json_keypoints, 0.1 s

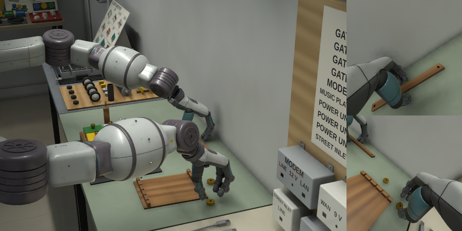R 870 -407 897, 0 0 -100, 98 18 0, 33, tips 21 31 153, 34 85 154, 9 85 154. L 986 2 870, 0 0 -100, -100 1 0, 41, tips 22 -27 153, 34 -89 154, 9 -88 155. Base. Camera 363 -1605 1708, 29 87 -40, 95 -32 -2
{"right": {"points": [870.3, -406.7, 1017.4, 844.0, -411.5, 897.5, 896.2, -401.9, 897.4], "thumb": [21.3, 31.4, 153.2], "index": [34.0, 85.0, 154.3], "middle": [9.0, 84.7, 154.3]}, "left": {"points": [986.2, 1.5, 990.3, 955.8, 1.8, 870.3, 1016.7, 1.4, 870.3], "thumb": [21.6, -27.1, 153.2], "index": [33.7, -88.6, 154.4], "middle": [8.8, -88.3, 154.7]}, "base": [0.0, 0.0, 0.000]}

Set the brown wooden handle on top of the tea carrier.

{"right": {"points": [870.5, -406.9, 1017.2, 843.9, -411.7, 897.3, 896.7, -402.0, 897.2], "thumb": [21.4, 31.1, 153.2], "index": [34.0, 85.0, 154.4], "middle": [9.0, 84.8, 154.4]}, "left": {"points": [986.5, 1.6, 989.3, 961.8, 2.0, 869.2, 1012.5, 1.2, 869.5], "thumb": [21.6, -33.2, 153.2], "index": [33.8, -85.1, 154.4], "middle": [8.8, -83.8, 154.7]}, "base": [0.1, -0.1, 0.000]}
